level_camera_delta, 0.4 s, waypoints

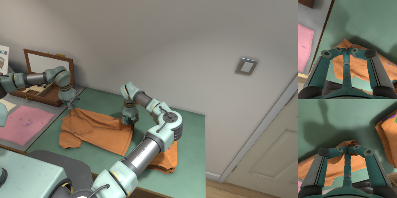R -39 728 672, 3 99 10, 26 9 -96, 4, tips 0 -10 143, 8 4 143, -9 6 143. L -391 729 763, 2 99 10, 70 -9 71, 0, tips 0 9 143, 6 -6 143, -5 -5 142. Base. Camera 819, 6 63 77, 100 -10 0

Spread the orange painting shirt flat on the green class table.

R509524536503500500506t500517490i478488483m523486483 L509525536502500499513t500482489i479514483m520514483 B500500500
